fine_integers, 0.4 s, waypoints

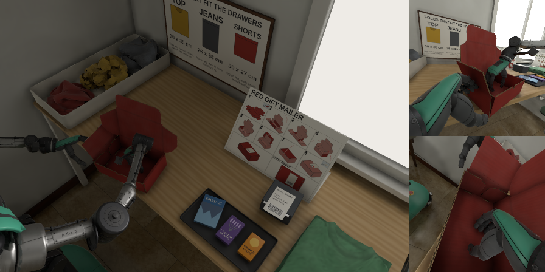R 548 -41 802, -1 -18 -98, 6 98 -18, 40, tips 15 19 124, 21 74 125, 4 74 125, -12 75 122, -27 77 110. L 443 116 849, 22 -77 -61, -93 4 -38, 65, tips 15 -7 124, 19 -86 125, 4 -87 125, -12 -88 122, -27 -88 109. Base. Camera 171 -729 1854, 50 43 -76, 66 -75 1
54775,-4104,80197,-935,-31178,2877,3980,1503,1918,12441,2091,7374,12510,356,7420,12523,-1249,7490,12150,-2711,7704,10954,44321,11614,84925,15904,-19816,11596,6499,1490,-657,12437,1949,-8590,12523,391,-8723,12538,-1214,-8762,12169,-2701,-8841,10904,0,0,0

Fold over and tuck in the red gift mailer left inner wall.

54686,-4267,79018,-955,-31128,3202,4996,1505,1904,12442,2090,9412,12548,454,7418,12521,-1247,7494,12147,-2717,7718,10954,45329,11470,86141,14958,-22919,13606,6839,1501,-629,12435,2272,-9232,12515,394,-8744,12540,-1211,-8783,12169,-2707,-8941,10904,16,-5,-2
